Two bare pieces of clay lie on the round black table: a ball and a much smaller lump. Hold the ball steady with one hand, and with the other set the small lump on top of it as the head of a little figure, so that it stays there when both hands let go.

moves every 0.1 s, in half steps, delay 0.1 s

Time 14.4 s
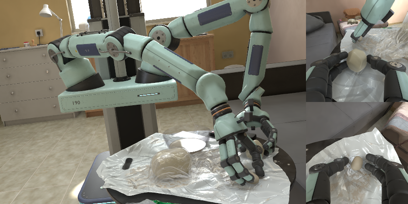C513 R557602442527582449422487438046t500466676i515534678m485534678e473507524 L573601480472542414405500531048t500536676i515466678m485465678e605484553

Rt500501500i500499500m500499500 Lt500493499
R500500500499498504500t500504500i500495500m500495500
R500498500498496506500t500508500i500492500m500492500 Lt500493499
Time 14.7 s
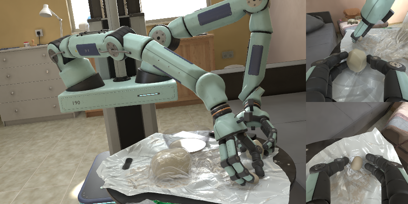C513 R557602442526582449423486438044t500466676i515533678m485533678e473507524 L573601480472542414405500531047t500536676i515466678m485465678e605484553

R500498500496492505500t500511500i500489500m500489500 Li500506499m500507499
R500498500495488506500t500512500i500488500m500488500e506496502 Lt500493499
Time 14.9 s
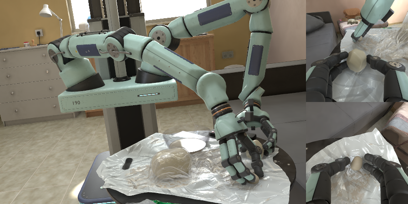C513 R557602442526582449425484436032t500473677i515527678m485527678e474507524 L573601480472542414405500531047t500535676i515467678m485466678e605484553

R500498500495486509500t500501500i500498500m500498500
R502498501495486509500t500506498i500496498m500494498 Lt500493499i500506499m500507499
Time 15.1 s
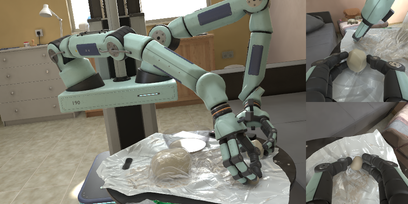C513 R557602442526582449429480432025t500476677i515521678m485525679e474507525 L573601480472542414405500531046t500535676i515467678m485466678e605484553

R500500500498490506500t500510497i500494498m500490497
Rt500507498i500495499m500492498 Lt500492499i500506499
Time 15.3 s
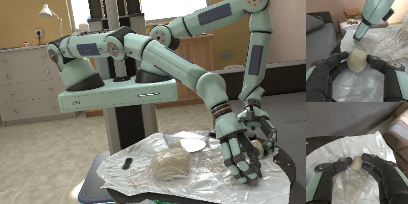C513 R557602442526582449432478430022t500477676i515520677m485524679e474507525 L573601480472542414405500531046t500535676i515467678m485466678e605484553

hold
Rt500504499
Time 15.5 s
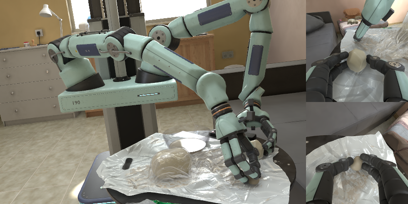C513 R557602442526582449432478430016t500480676i515516677m485523678e474507524 L573601481472542414405500531046t500535676i515467678m485466678e605484553

Lt500494499m500506499
Lt500496499i500504499m500505499
Rt500505499i500499500m500493498 Lt500497499m500504499
Lt500498499i500503499
Rm500493498 Li500502500m500503500
Rt500505498i500498500m500492498 Li500503500
R500498500 Lt500493499i500505499m500506499
R500488500t500504499i500499500m500493498 Lt500492499i500506499
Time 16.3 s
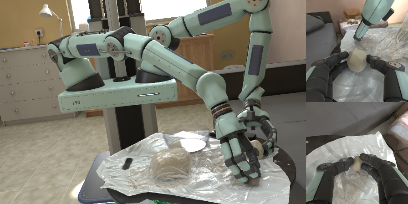C513 R557601442526582449432478430015t500481676i515515677m485522678e474507524 L573601481472542414405500531045t500535676i515467678m485467678e605484553

R502474501499498502500t500503499i500501500 Lt500493499
R502458504499490502500 Lt500495499i500505499m500505499
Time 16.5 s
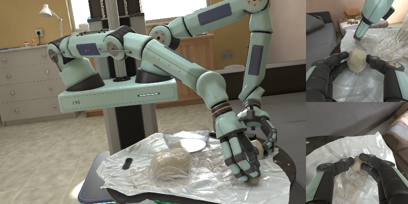C513 R557599442526582449433477429015t500481676i515515677m485522678e473505524 L573601481472542414405500531045t500534677i515467678m485467678e605484553

R503450512500480500500t500502499 Lt500496499i500504499m500504499
R505446517501472498500 Lt500497499i500503499
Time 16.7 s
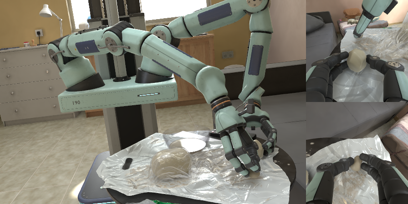C513 R558594443529582451438477425015t500481676i515516677m485521678e471498523 L573601481472542414405500531045t500535677i515467678m485467678e605484553

R507450523501468498500t500503499m500495499 Lt500498499m500503499
R509458527500468500500m500495499 Li500502500
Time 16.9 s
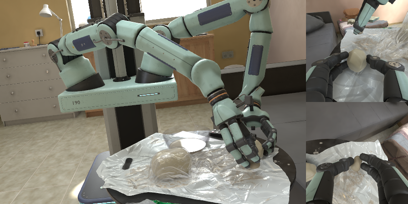C513 R559588446535582454447477418015t500480676i515516677m485521678e467492520 L573601481472542414405500531046t500535677i515467678m485467678e605484553

R512466533500466500500 Li500503500
R514472537502466501500 Lt500494499i500505499m500505499
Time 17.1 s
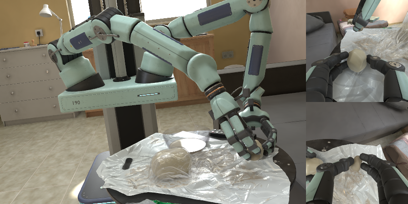C513 R560585449540582459457477413015t500481676i515516677m485521679e463489518 L573601481472542414405500531046t500535676i515467678m485467678e605484553

R514476537503468500500e468488480 Lt500492499i500507499m500507499
R516480538501470498500e471492482
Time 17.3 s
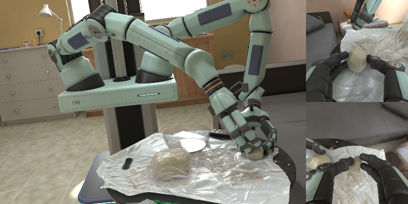C513 R562582454545582464468477408015t500481676i515516677m485521678e460487516 L573601480472542414405500531045t500535676i515468678m485467678e605484553

R514484537500472500500e474496485 Li500506499m500506499
R513490535500476500500e483502486 Lt500495499i500504499m500505499
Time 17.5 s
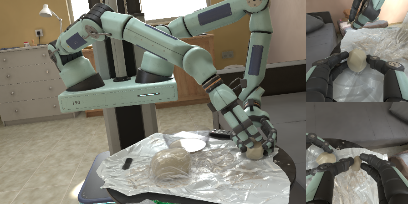C513 R564580457548582469478477405015t500481676i515516677m485521678e457486515 L573601481472542414405500531044t500534677i515468678m485467678e605484553

R512494533503480500500e487504490 Lt500496499i500503499m500504499
R510496526501486498500e489504491 Lt500497499m500503499
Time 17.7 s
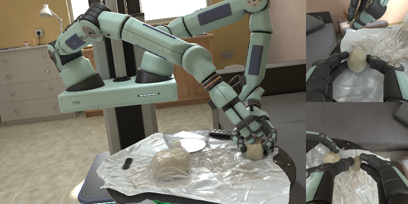C513 R565580461551582473485477404015t500481676i515516677m485520678e456487514 L573601481472542414405500531044t500535677i515468678m485467678e605484553

R508496519500490500500e495502496 Li500502499
Lt500498500m500503500
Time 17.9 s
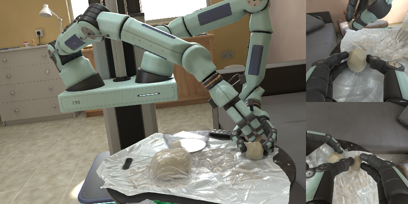C513 R566579463552582475489477403015t500481676i515516677m485520678e455487513 L573601481472542414405500531045t500535677i515468678m485467678e605484553

R502498504 Li500502500
Lt500496500i500503500
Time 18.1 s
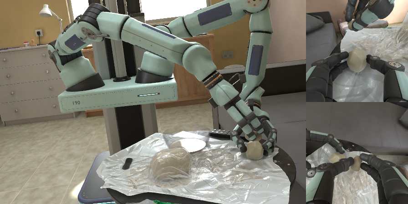C513 R566579464552582475489477403015t500481676i515516677m485520678e456487514 L573601481472542414405500531045t500535677i515467678m485467679e605484553

Lt500496499m500504499
R500500503 Lt500497499m500503499
R505500517
R511500531 Li500502499
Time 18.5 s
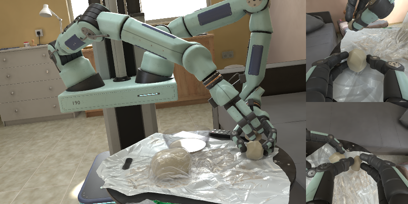C513 R566579464552582475489477403015t500481676i515516677m485520678e456486514 L573601481472542414405500531045t500535677i515467678m485467678e605484553

R517500546 Lt500498500
R521502554 Lm500502500
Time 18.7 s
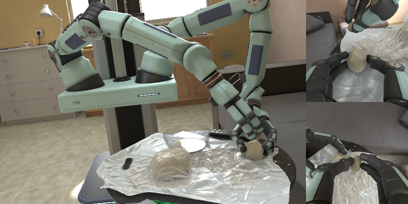C513 R568579468552582475489477403015t500481676i515516677m485520678e458484516 L573601481472542414405500531046t500535677i515467678m485467678e605484553

R521512554
R517522546 Lt500497500i500503500m500503500
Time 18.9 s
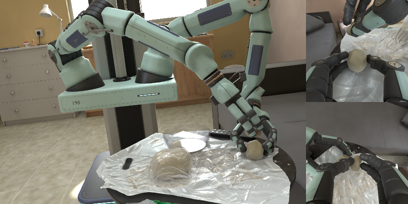C513 R570580474552582475489477403015t500481676i515516677m485520678e461481519 L573601481472542414405500531046t500536677i515467678m485467678e605484553

R511526529 Lt500497499
R504526511 Li500502500
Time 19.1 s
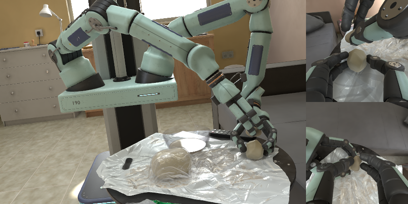C513 R572583479552582475489477403015t500481676i515516677m485520678e463481521 L573601481472542414405500531046t500536677i515467678m485467679e605484553

R500524503
R500522500 Lm500502499
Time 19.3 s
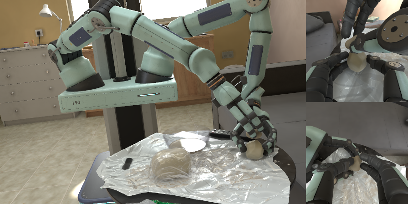C513 R572585480552582475489477403015t500481676i515516677m485520678e464483521 L573601481472542414405500531046t500535677i515467678m485467679e605484553

R500518500 Lt500498500
R500520500
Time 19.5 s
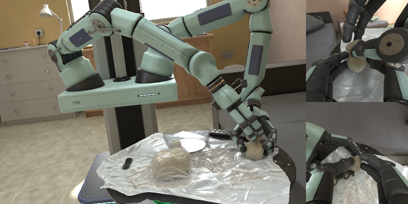C513 R572587480552582475489477403014t500481676i515516677m485520678e465484521 L573601481472542414405500531046t500535677i515467679m485466679e605484553

R500522500
R499522502 Lt500497499i500503499m500503499
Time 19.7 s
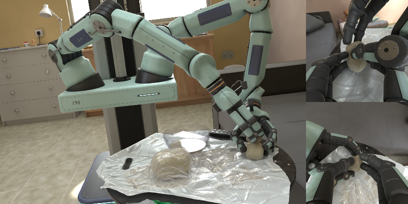C513 R572589479552582475489477403014t500481675i515516677m485520678e465485521 L573601481472542414405500531046t500536677i515467679m485466678e605484553

R497520500t500502500
R497516500
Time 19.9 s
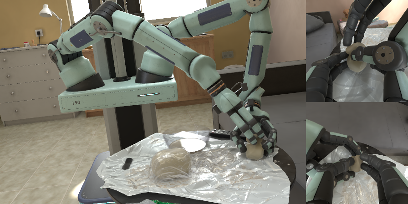C513 R573590479552582475489477403014t500482675i515517677m485520678e465486521 L573601481472542414405500531046t500535677i515467678m485466678e605484553

R497512500 Lt500496499m500504499
R497508500 Lt500494499i500505499m500505499
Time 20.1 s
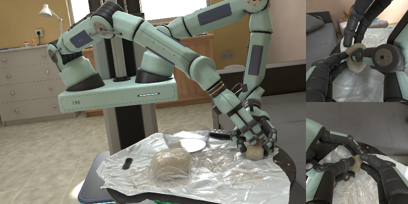C513 R572590479552582475489477403014t500482676i515517677m485520678e465486521 L573601480472542414405500531046t500535677i515467678m485466678e605484553

R499502502e499498502 Lm500506499
R497498500e502496501 Lt500494499
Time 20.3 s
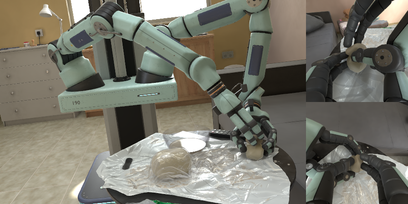C513 R572590479552582475489477403014t500482676i515517677m485520678e465485521 L573601480472542414405500531045t500535677i515467678m485467678e605484553

Re500498500
Ri500499500 Lt500496499i500504499m500504499
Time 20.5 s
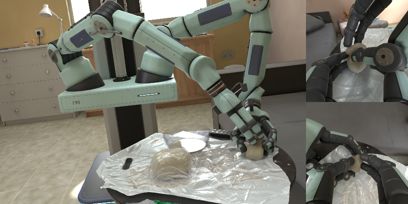C513 R572590480552582475489477403014t500481676i515517677m485520678e465485521 L573601480472542414405500531045t500535677i515468678m485467678e605484553

R500502500 Lt500497499i500503499
Lm500503500
Lt500498500i500502500
R498500499505508497500t500497500i500504500m500500499 Lt500497500
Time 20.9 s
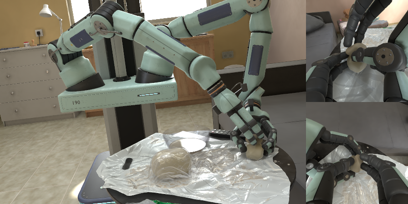C513 R572590480552582475489477403014t500481676i515517677m485520678e465485521 L573601480472542414405500531045t500535677i515468678m485467678e605484553

R498498499512516494500t500489501i500512501m500508500 Li500503499
R500498500512518494500t500484501i500517501m500514500 Li500503499
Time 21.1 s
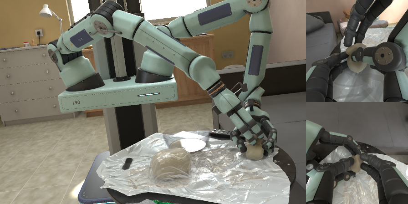C513 R572590480552582476483482403020t500478676i515520677m485521678e465485521 L573601481472542414405500531045t500535677i515468678m485467678e605484553

R500498500508514496500t500486500i500514501
R500498500505510497500 Lt500498499
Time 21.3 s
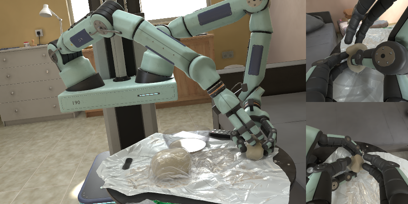C513 R572590479552582475477486404044t500466677i515532678m485532678e466484522 L573601481472542414405500531045t500535677i515468678m485467678e605484553

R500498500504506498500 Li500502500
Rt500499500 Lm500502500
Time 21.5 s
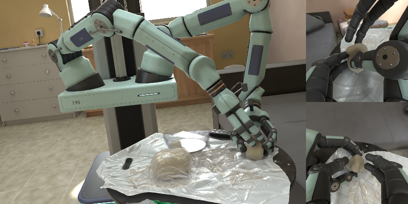C513 R572589479552582475475487404047t500464676i515534678m485534678e466484522 L573601481472542414405500531045t500535677i515468678m485467678e605484553

Ri500501500
hold
Lm500503499
R499498502t500498500i500502500m500502500 Lt500498500m500502499
R495486503t500495500i500505500m500505500 Lt500504500i500496500m500497500
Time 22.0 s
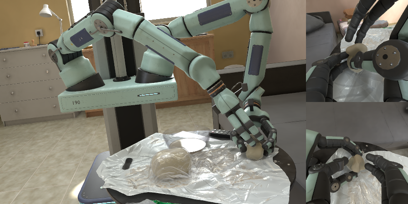C513 R572589479552582475475487404047t500464676i515534678m485534678e466484522 L573601481472542414405500531046t500535676i515468678m485467679e605484553

R489472504t500492500i500508500m500509500 Lt500514500i500485500m500486500
R480454510t500490500i500511500m500511500 Lt500520500i500478500m500479500
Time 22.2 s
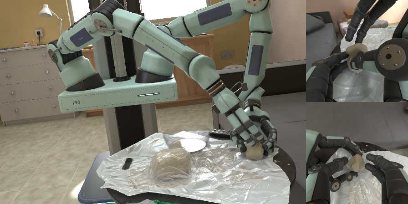C513 R572588480552582475475487404053t500461676i515537678m485537678e465481522 L573601480472542414405500531049t500537677i515466678m485466678e605484553

R470442515t500489500i500512500m500512500e477434510 L500498503t500517500i500481500m500481500
R462434519t500491500e470424515 L505492514t500510500
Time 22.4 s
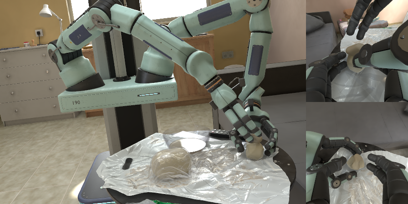C513 R569582481552582475475487404066t500455676i515543678m485544678e462474523 L573601480472542414405500531076t500550677i515452679m485452679e605484553

R458436521e466426514 L509484530
R458442518e463434512 L517476549
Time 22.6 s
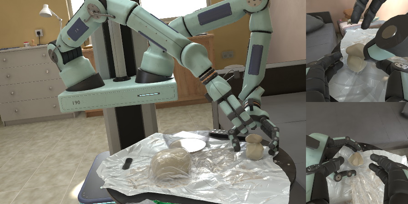C513 R565575483552582475475487404077t500449676i515549678m485549678e459466525 L574600482472542414405500531088t500556677i515446679m485445679e605482555

R464450517e466446511 L522470563
R469460514 L523468569
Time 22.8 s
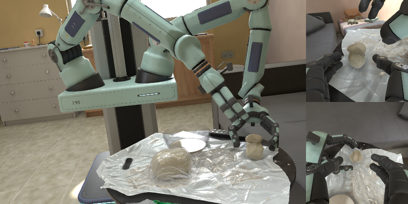C513 R560568485552582475475487404079t500448676i515550678m485550678e455459526 L576596490472542414405500531089t500557677i515445678m485445679e606478560

R475468513 L519468563
R481478508 L516472551
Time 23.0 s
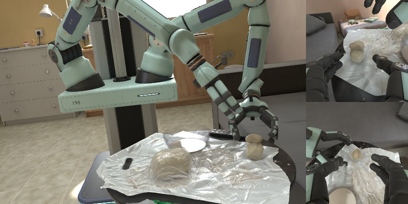C513 R558565486552582475475487404079t500448676i515550678m485550678e453456527 L578593496472543414405500531089t500557677i515445678m485445679e606475564

R488486506 L514480541
L509486530
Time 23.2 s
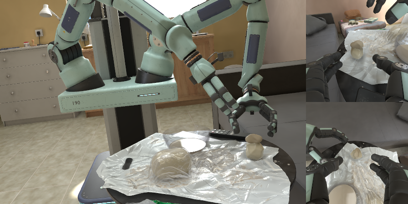C513 R556563487552582475475487404079t500448676i515550678m485550678e451454528 L580590501472542414405500531089t500557677i515445678m485445679e606472568

L507490521
R500500500
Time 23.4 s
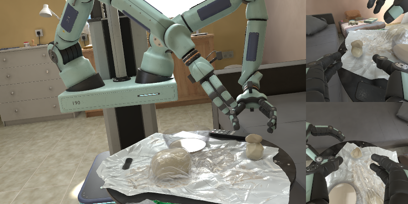C513 R555563488552582475475487404079t500448676i515550678m485550678e451454528 L581589504472542414405500531089t500557677i515445678m485445679e606471569

hold
L500500500
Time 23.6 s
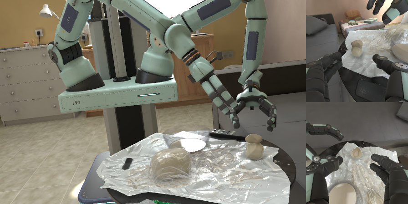C513 R555563488552582475475487404079t500448676i515550678m485550678e451454528 L581589504472542414405500531089t500557677i515445678m485445679e606471569

hold
hold
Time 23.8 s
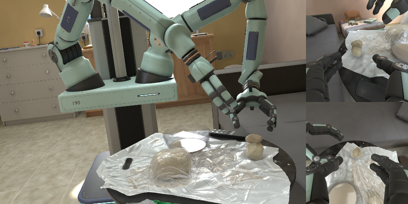C513 R555563488552582475475487404079t500448676i515550678m485550678e451454528 L581589504472542414405500531089t500557677i515445678m485445679e606471569

hold
hold
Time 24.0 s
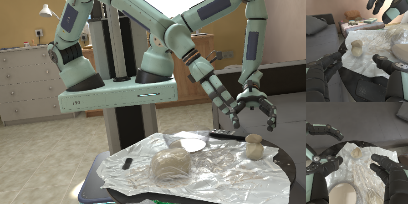C513 R555563488552582475475487404079t500448676i515550678m485550678e451454528 L581589504472542414405500531089t500557677i515445678m485445679e606471569

hold
hold
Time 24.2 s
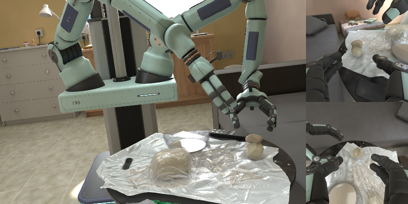C513 R555563488552582475475487404079t500448676i515550678m485550678e451454528 L581589504472542414405500531089t500557677i515445678m485445679e606471569

hold
hold
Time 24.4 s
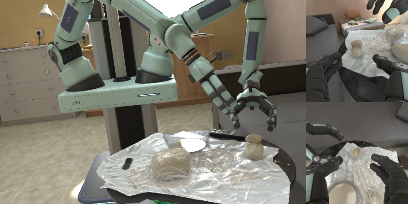C513 R555563488552582475475487404079t500448676i515550678m485550678e451454528 L581589504472542414405500531089t500557677i515445678m485445679e606471569

done
